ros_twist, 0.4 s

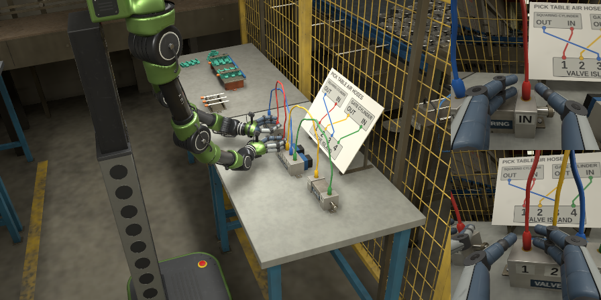R 567 59 944, 99 10 2, 10 -99 8, 26, tips 0 -23 145, 12 22 146, -12 18 145. L 598 210 944, 100 1 1, 1 -100 -6, 28, tips 0 23 146, 12 -21 147, -12 -22 147. Base. Camera -26 -1524 2003, 18 82 -54, 96 -26 -9

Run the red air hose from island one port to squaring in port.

right_twist: {linear: {x: -0.149, y: -0.050, z: 0.026}, angular: {x: 0.00, y: 0.00, z: 0.15}}
right_gripper: {position: 0.028}
right_thumb: {thumb_x: 0.000, thumb_y: 0.003, thumb_z: 0.000}
right_index: {index_x: 0.000, index_y: -0.003, index_z: 0.001}
right_middle: {middle_x: 0.000, middle_y: -0.007, middle_z: 0.000}
left_twist: {linear: {x: -0.149, y: 0.042, z: 0.026}, angular: {x: 0.00, y: 0.01, z: -0.14}}
left_gripper: {position: 0.027}
left_thumb: {thumb_x: 0.000, thumb_y: -0.002, thumb_z: -0.002}
left_index: {index_x: 0.000, index_y: 0.002, index_z: 0.000}
left_middle: {middle_x: 0.000, middle_y: 0.003, middle_z: -0.001}
cmd_vel: {linear: {x: 0.000, y: 0.000}, angular: {z: 0.000}}
